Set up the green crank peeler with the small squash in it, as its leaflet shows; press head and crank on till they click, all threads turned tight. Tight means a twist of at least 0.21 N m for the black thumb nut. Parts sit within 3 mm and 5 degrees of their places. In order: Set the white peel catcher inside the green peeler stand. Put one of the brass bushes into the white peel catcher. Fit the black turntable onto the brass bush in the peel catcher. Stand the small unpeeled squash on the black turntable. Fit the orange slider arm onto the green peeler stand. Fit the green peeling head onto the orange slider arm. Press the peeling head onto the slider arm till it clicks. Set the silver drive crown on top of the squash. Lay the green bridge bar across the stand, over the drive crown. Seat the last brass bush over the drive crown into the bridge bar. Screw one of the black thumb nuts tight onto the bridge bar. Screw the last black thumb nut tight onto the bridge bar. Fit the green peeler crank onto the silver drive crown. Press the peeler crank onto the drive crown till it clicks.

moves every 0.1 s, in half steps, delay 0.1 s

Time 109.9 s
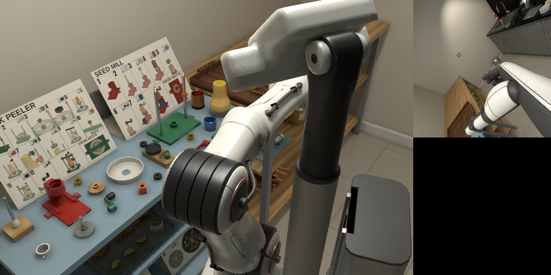C536 R564635507490526596597524504136t521485675i530648677m506649678r482650673l460647646e489601353

hold
B500497498
B500490494
R500500503 B500479489
B500468484
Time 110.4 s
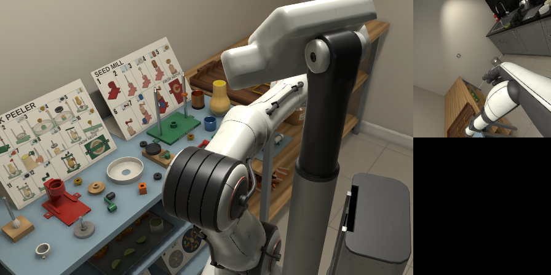C536 R567635508491526596597524503136t521484675i530648677m506649678r482650673l460647646e490601355

R500502507 B499459478
B499451473
B499445470
B499440467
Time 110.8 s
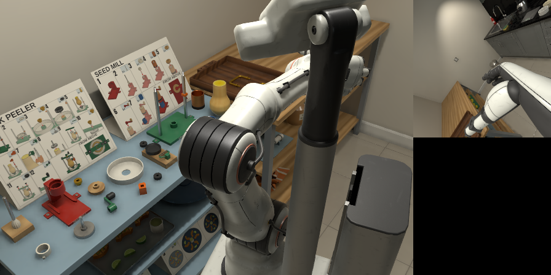C536 R585635525499526597597524495136t521484675i530648677m506649678r482650673l460647646e496601379

B498435465
B498433464
B498433464
B498434464
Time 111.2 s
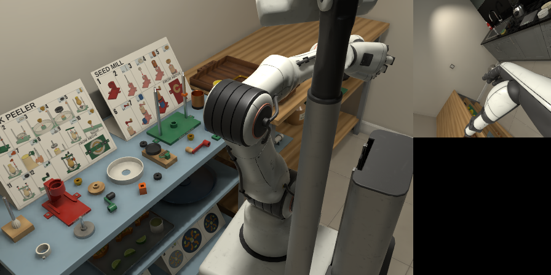C536 R609635542508526596596524485136t521484675i530648677m506649678r482650673l460647646e505601401

B498438466
B499442468
B499448472
B499455476
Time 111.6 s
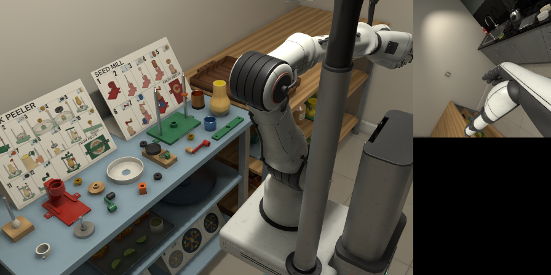C536 R638635559519526595594524475136t521484675i530648677m506649678r482650673l460647646e521601434

B500465481
B500474486
B500484491
hold
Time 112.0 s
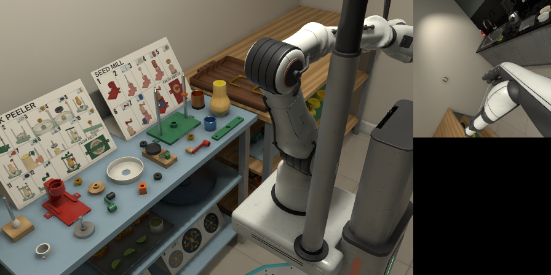C536 R650635565523526594593524471136t521484675i530648677m506649678r482650673l460647646e527601444

hold
R497498498 B500500500
R499502502
R500512503e500510500
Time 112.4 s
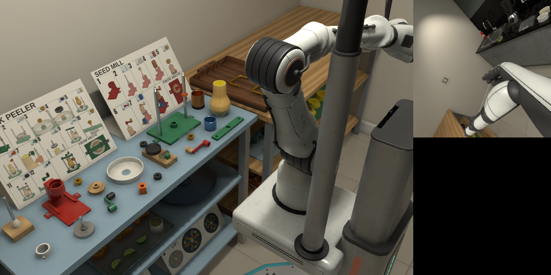C536 R650635564523526594593524470136t521484675i530648677m506649678r482650673l460647646e528601445

R499522502e500524500
R500532500e500534500
R499540502e500540500
R499548502e500542500
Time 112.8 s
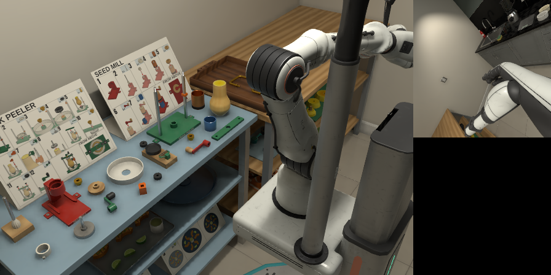C536 R651641565523526594593524470136t521484675i530648677m506649678r482650673l460647646e528605445

R499550502e499542502
R500546500e499540502
R498544499e499540502
R497538500e500540500
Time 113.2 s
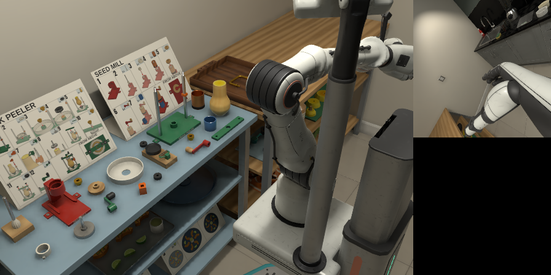C536 R651652565523526594593524471136t521484675i530648677m506649678r482650673l460647646e528614445

R499538502e500540500
R499538502e500540500
R500542500e499540502
R500538500e499540502
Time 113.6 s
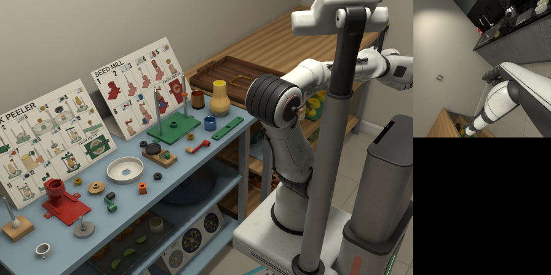C536 R651660565523526594593524471136t521484675i530648677m506649678r482650673l460647646e528623445

R499540502e500540500
R499538502e500542500
R499542502e500542500
R498540499e500542500
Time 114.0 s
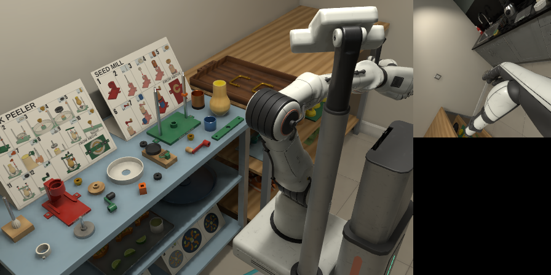C536 R651669565523526594593524471136t521484675i530648677m506649678r482650673l460647646e528632445

R497540500e498540499
R499538502e500540500
R499540502e499540502
R500538500e499540502
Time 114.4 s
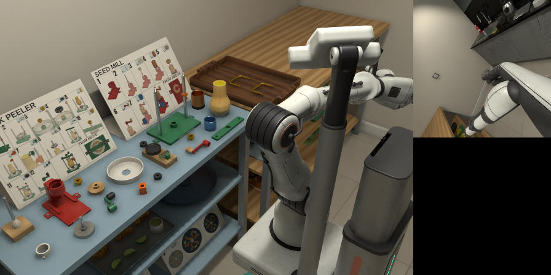C536 R651678565523526594593524471136t521484675i530648677m506649678r482650673l460647646e528641445

R500538500e499540502
R499532502e498542499
R499524502e498538499
R500510500e498522499
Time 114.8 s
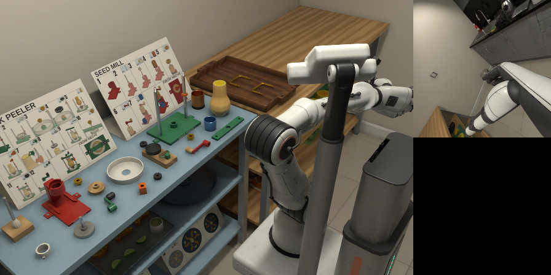C536 R651686565523526594593524471136t521484675i530648677m506649678r482650673l460647646e528650445

R500502500
hold
hold
hold
hold
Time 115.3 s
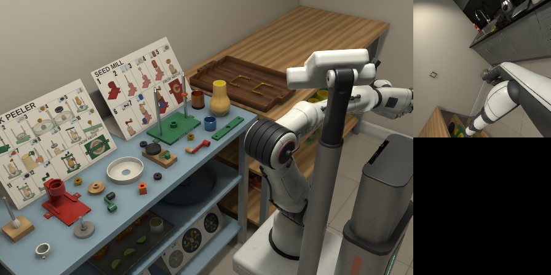C536 R651687565523526594593524470136t521484675i530648677m506649678r482650673l460647646e528653445

R494508511496496499500
R489516522490492500500
R485526534483490500500
R477532543478486499500
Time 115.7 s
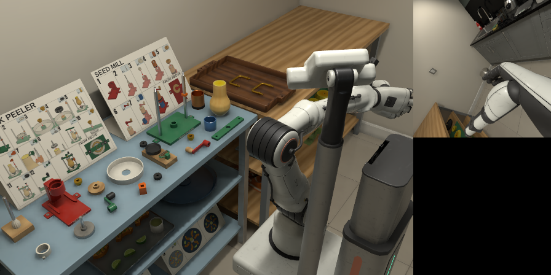C536 R649689568520531593594522473136t521484675i530648677m506649678r482650673l460647646e529652446

R466532552475480496500
R458528556475478494500
R451524555475476494500
R446522555473474492500
